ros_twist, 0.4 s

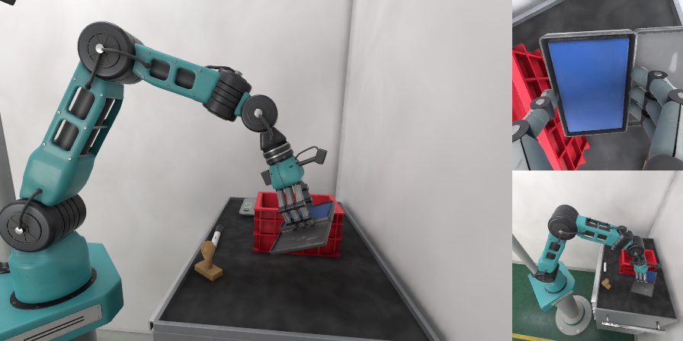R 440 -390 147, 28 -36 -89, -89 -45 -10, 67, tips 0 -46 121, 19 37 123, 0 37 123, -19 36 123. Camera 25 -715 350, 63 75 -21, 77 -64 2

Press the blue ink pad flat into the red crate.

twist: {linear: {x: 0.021, y: 0.033, z: 0.033}, angular: {x: -0.23, y: 0.09, z: 0.65}}
gripper: {position: 0.053}
thumb: {thumb_x: 0.000, thumb_y: 0.000, thumb_z: 0.000}
index: {index_x: 0.000, index_y: 0.000, index_z: 0.000}
middle: {middle_x: 0.000, middle_y: 0.000, middle_z: 0.000}
ring: {ring_x: 0.000, ring_y: 0.000, ring_z: 0.000}
